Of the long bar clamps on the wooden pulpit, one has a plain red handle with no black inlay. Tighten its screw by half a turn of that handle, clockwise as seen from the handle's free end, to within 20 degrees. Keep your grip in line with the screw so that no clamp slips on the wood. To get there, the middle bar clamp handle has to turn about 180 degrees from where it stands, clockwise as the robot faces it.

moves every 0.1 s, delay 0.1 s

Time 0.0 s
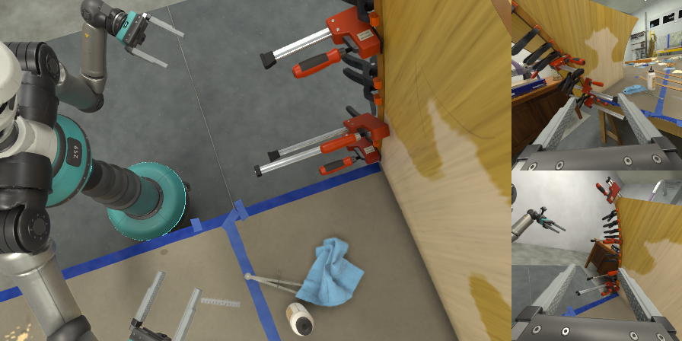C577 R459669235536507593589467468080e388706201 L445688374590507456456513411080e367735363

hold
R500502500 L500502500
R500509500e500509500 L500509500e500509500
R500517500e500517500 L500517500e500518501
R500523500e500522500 L500522500e500522499
R500526500e499523502 L500526500e498521496
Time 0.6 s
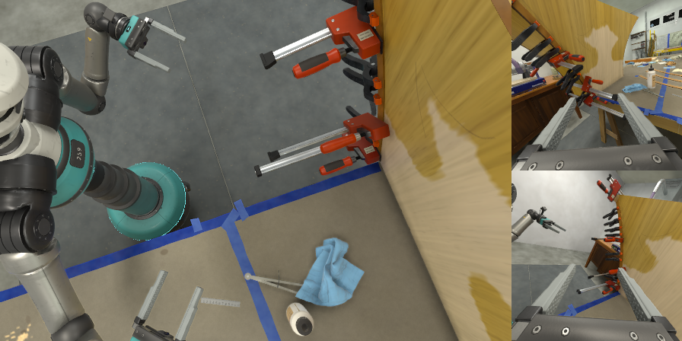C577 R459674235536507593589467468080e388710202 L445694374590507456456513411080e366739363

R500523500e499522501 L500524500e498521497
R500520500e500520500 L500520500e500520500
R500520500e500520500 L500519500e501520500
R500519500e500519500 L500519500e500520501
R500517500e501519499 L500518500e501520502
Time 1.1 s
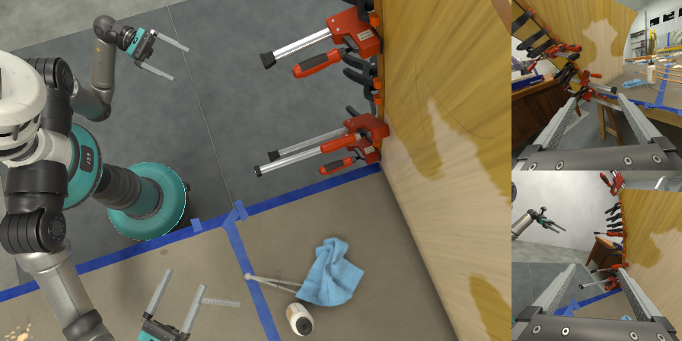C577 R459688235537507593589467468080e388724202 L445707374590507456456513411080e366752362

R500513500e502516498 L500513500e503519506
R500506500 L500506500e502510505
L500501500
hold
hold
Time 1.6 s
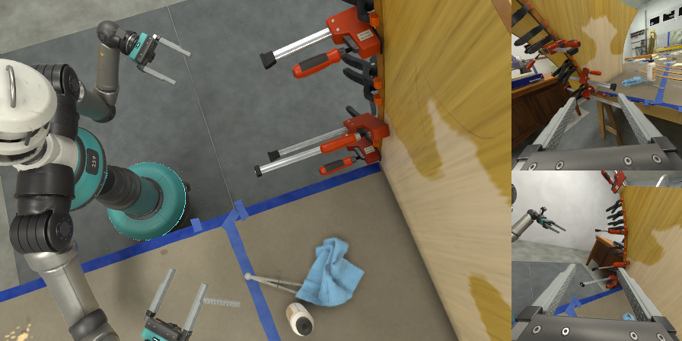C577 R459691235536507593589467468080e388728201 L445710374590507456456514411080e367757364

hold
R510504505500503499486
R522507511500506498500
R534511518501510497500
R542514524501513496500
R544516527501514495500
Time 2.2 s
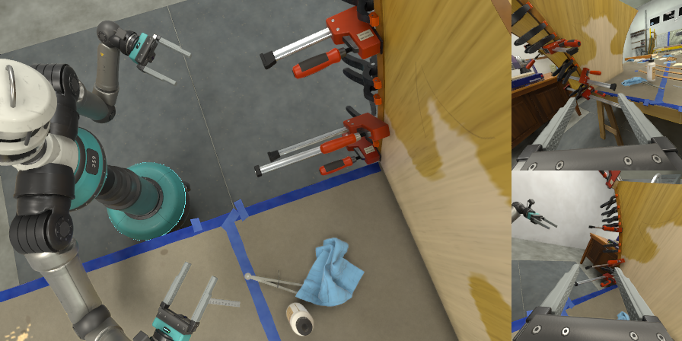C577 R470695241547505588583464458066e391733206 L445711374590507456456513411080e366757363

R543516529501514495500
R543516530501514496500
R542516531500515496500
R540516532500515496500
R538516534501515496500
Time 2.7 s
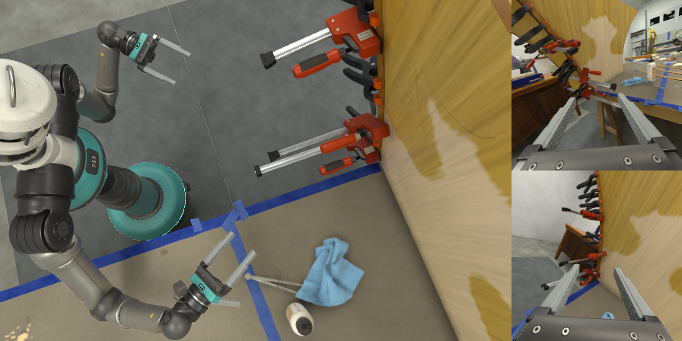C577 R492703255566500575568459439066e395740214 L445711374590507456456513411080e366757363

R537516535501515496500
R536516536500515496500e516518539
R534516537500515496500e517519550
R533515537500514497500e515517559
R532516538500513497500
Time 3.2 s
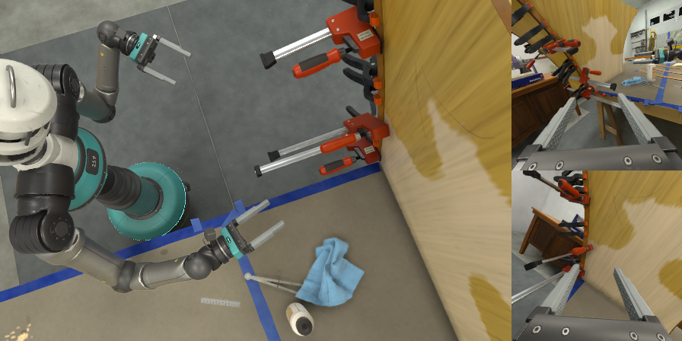C577 R514713276585493552544455422066e405750240 L445711374590507456456513411080e366757363

R530516540500512498500
R528516541500510498500
R526515541500508499500 L500500500
R522514538500505500500
R517510532500503500500
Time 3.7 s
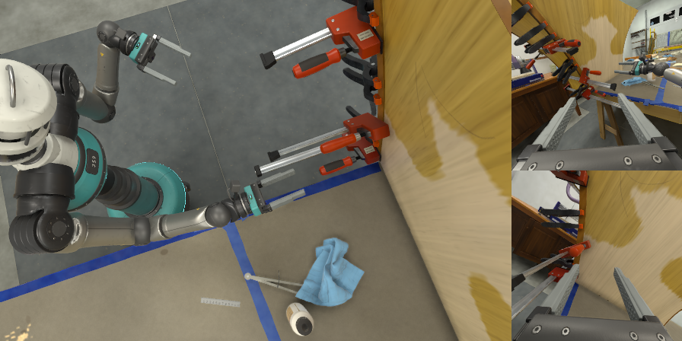C577 R529722298593490535526454415066e411749269 L446711374590507456456513411080e366757363

R513508523
R509505515
R504502507
R501501502
hold
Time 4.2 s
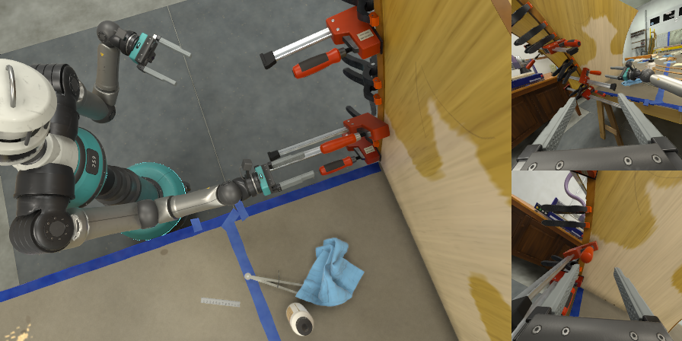C577 R535725307594490533525454415066e414747275 L445711374590507456456513411080e366757363

hold
R503501506
R508501513
R519501521
R528501526
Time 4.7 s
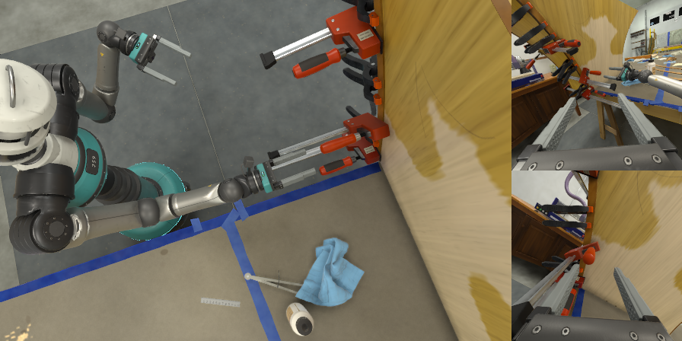C577 R536725310594490533525454415066e416745276 L445711374590507456456513411080e366757363

R529500523499500500500
R525499516
R522499512
R519499509
R515499507
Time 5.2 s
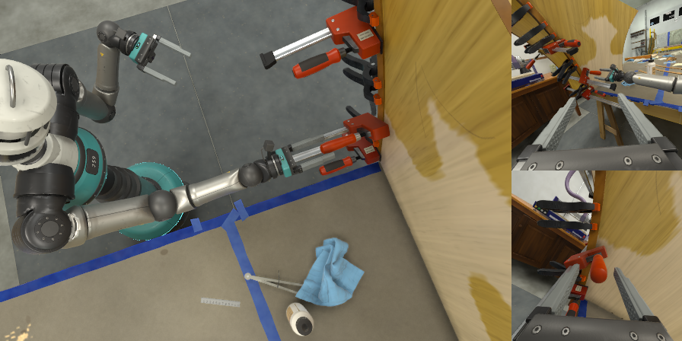C577 R552725321594490533524453415066e433728279 L445711374590507456456513411080e366757363

R511500503e517479494
R508500502e513483494
R506501499e508489498
R503500501
hold
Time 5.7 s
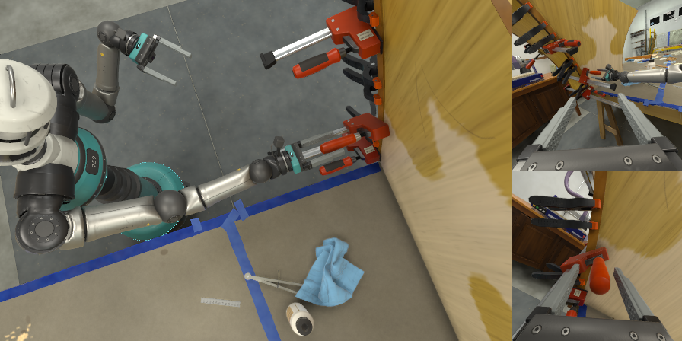C577 R557725322594490532524453415066e439721278 L445711374590507456456513411080e366757363

hold
hold
R500499499500500500460
R500497498500500500460
R500498498500500500460
R500500499500500500460
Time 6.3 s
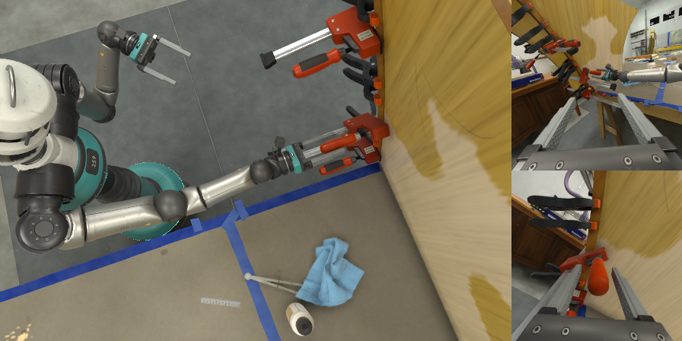C577 R557724321594490533524453415048e439721277 L445711374590507456456513411080e366757363

R500500500500500500460
R500500500500500500465
hold
hold
R500500501511498504500
